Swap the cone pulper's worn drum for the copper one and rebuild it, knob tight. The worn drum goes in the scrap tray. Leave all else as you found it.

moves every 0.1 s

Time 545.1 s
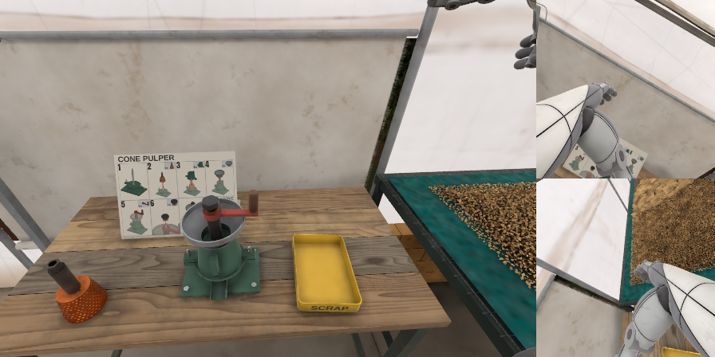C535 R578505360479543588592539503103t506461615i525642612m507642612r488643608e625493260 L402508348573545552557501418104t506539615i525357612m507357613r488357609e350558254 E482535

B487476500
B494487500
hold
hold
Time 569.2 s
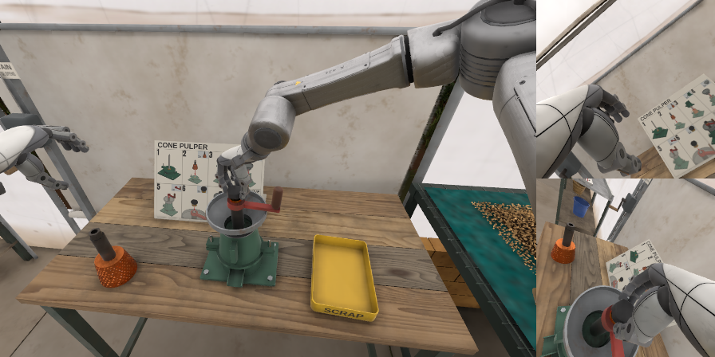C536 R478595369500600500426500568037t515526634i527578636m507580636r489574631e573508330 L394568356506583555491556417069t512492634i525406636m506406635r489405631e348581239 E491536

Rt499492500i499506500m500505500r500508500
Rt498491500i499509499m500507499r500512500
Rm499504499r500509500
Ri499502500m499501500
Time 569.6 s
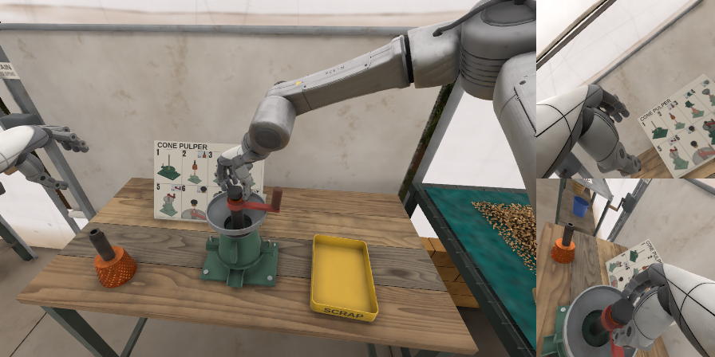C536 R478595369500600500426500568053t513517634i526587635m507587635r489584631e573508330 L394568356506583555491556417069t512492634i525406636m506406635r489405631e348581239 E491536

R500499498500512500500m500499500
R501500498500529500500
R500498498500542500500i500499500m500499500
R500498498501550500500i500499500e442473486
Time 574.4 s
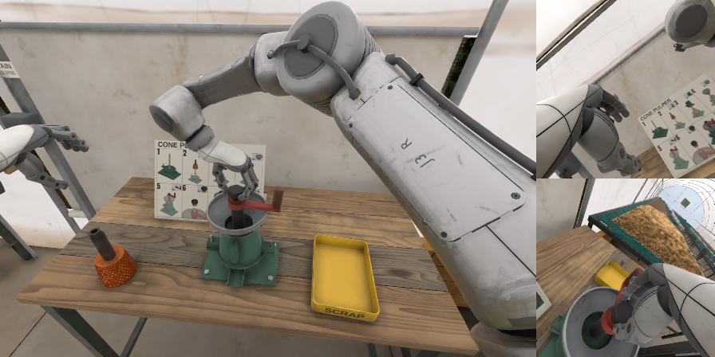C536 R478595370500600500600500499033t514525634i525574635m506575635r489570631e519514326 L395568356506583555491556417069t512492634i525406636m506406635r489405631e349580239 E491536

R503499496500443499500t503537487i498481494m500488496
R503499496500443500500t503536487
R504499497500443500500t503535488i497482494e525470493
R504499497500443500500t503533489m500488496
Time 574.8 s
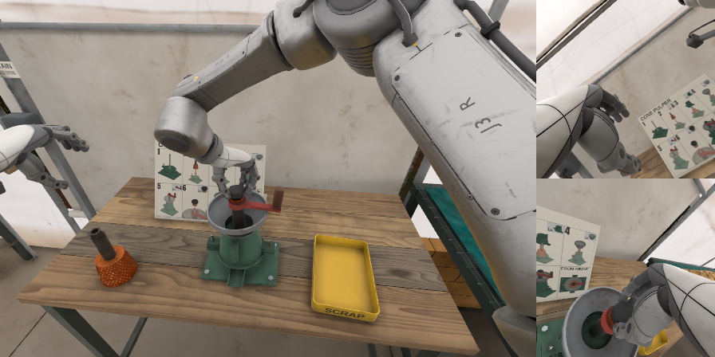C536 R478595369500600500569500572032t515526634i526574635m506575635r489570631e528500322 L395568356506583555491556417069t512492634i525406636m506406635r489405631e349580239 E491536

R504499497500444500500t503532489i497483495m500489496
R504499497500444501500t502530490i498484495
R504499498500443501500t502528492i498485496m500490497e550495505
R504499498500443501500t502527492
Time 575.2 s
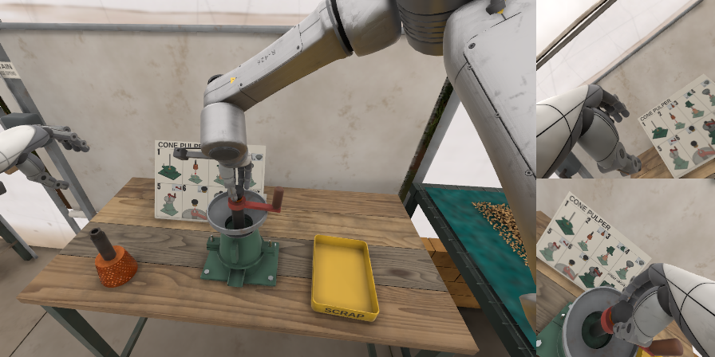C536 R478595369501600499496501600033t515526634i526574635m507576636r489570631e545494323 L395568356506583556491556418069t512492634i525406636m506406635r489405631e349580240 E491536

R504500498500444501500t502526492
R504500498500448501500t502525493i497485496
R504500498500453501500t501523493i497486496
R504500499500465501500t500511498i499493499m500495499
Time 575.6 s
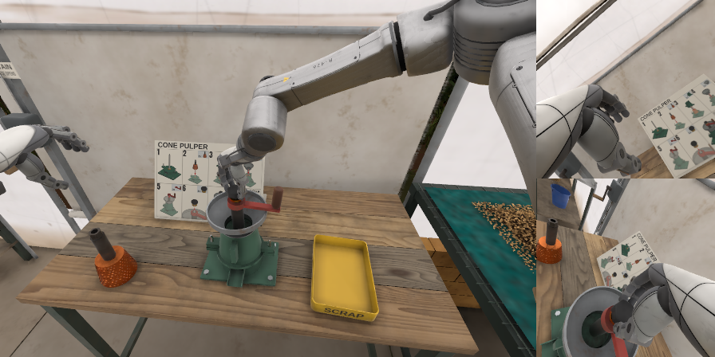C536 R478595369501600500432501574033t515526634i525575635m506577636r489570631e567503328 L394568357506583555491556417069t512492634i525406636m506406635r489405631e348580240 E491536

R504499500500482502500t500499500i501500500m500499500
Rm500501500r500501500
Rt500499500i500500499
Ri499500500m500501500r500502500
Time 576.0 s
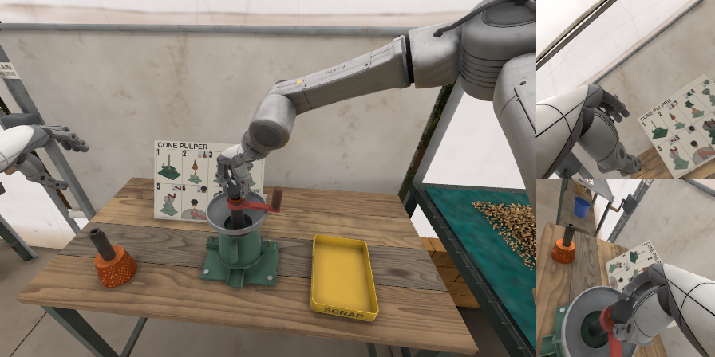C536 R478595369500600500426500567036t514525634i527577636m507578636r489570631e573508330 L394568356506583555491556417069t512492634i525406636m506406635r489405631e348580239 E491536

Rt500499500i499501500m500501500r500502500
Rt499494500i499504500m500505500r500506500
Rt499492500i499508500m500507500r500512500
R501499498500500500500t499493500i498508499m500506499r500513500
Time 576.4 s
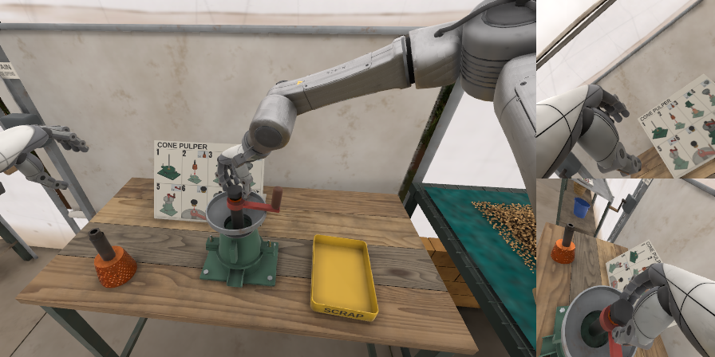C536 R478595369500600500426500567049t513518634i526584636m507584636r489580631e573508330 L394568356506583555491556417069t512492634i525406636m506406635r489405631e348580239 E491536

Ri499504500
hold
R501500498500506500500i500499500
R501500498500522500500
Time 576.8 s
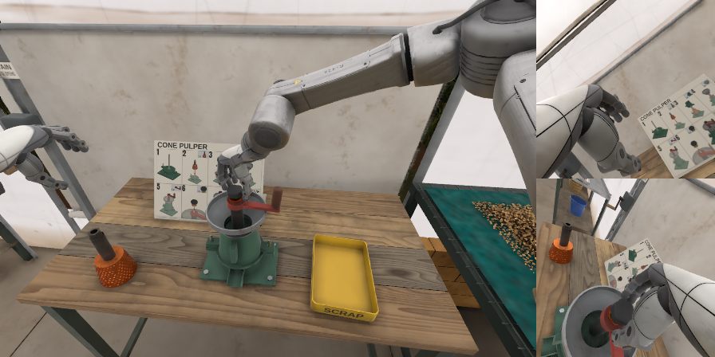C536 R478595369500600500431500572053t513516634i525586635m507586635r489586631e572507329 L394568356506583555491556417069t512492634i525406636m506406635r489405631e348580239 E491536

R501499498500537500500
R499497498500547500500
R500498499501553499500
R501499500501556499500
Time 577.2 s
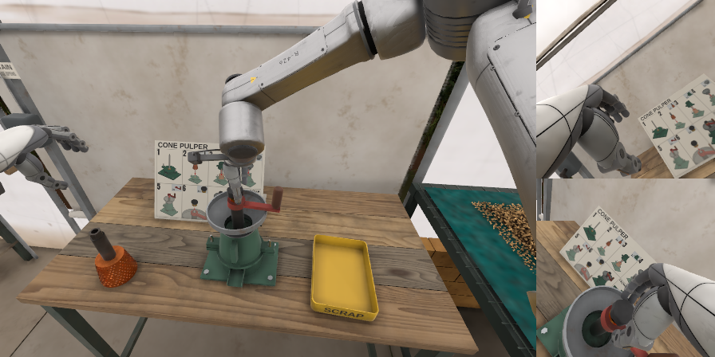C536 R478595369499600499491501600053t513516634i525585635m507586635r489586631e554495325 L394568356506583555491556417069t512492634i525406636m506406635r489405631e348580240 E491536

R502499500501557499500
R502499500501557499500
R501499499500557499500e449517499
R501500498500557499500
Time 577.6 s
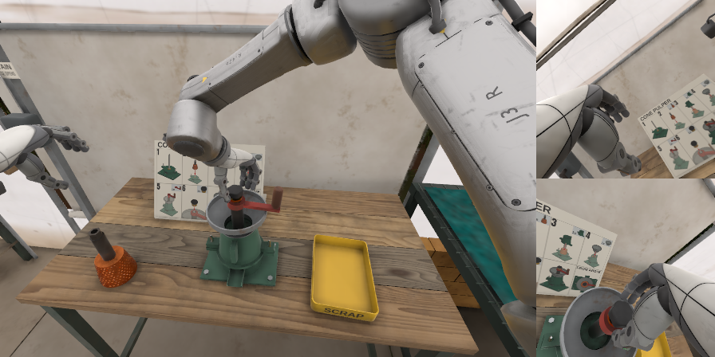C536 R478595370499600500567501575053t513516634i525585635m507586635r489586631e533498323 L394568357506583555491556417069t512492634i525406636m506406635r489405631e348580240 E491536

R501500498500557499500
R501500498500557499500
R501500498499557500500
R501500498499556500500
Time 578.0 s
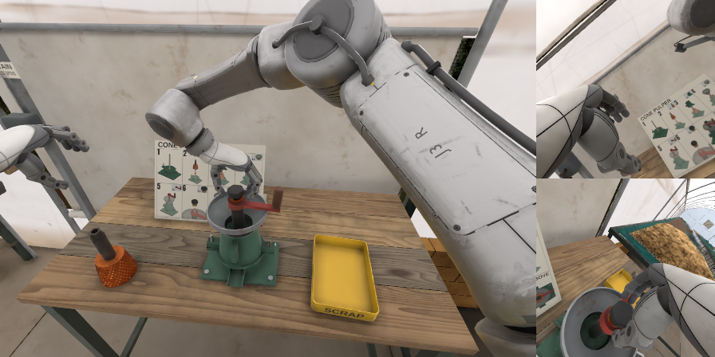C536 R478595369500600500600500502053t513516634i525585635m507586635r489586631e521510325 L395568356506583555491556417069t512492634i525406636m506406635r489405631e349580240 E491536

R501500498500556500500
R501500498500556500500e492543511
R502500498500557501500
R502500498500557501500
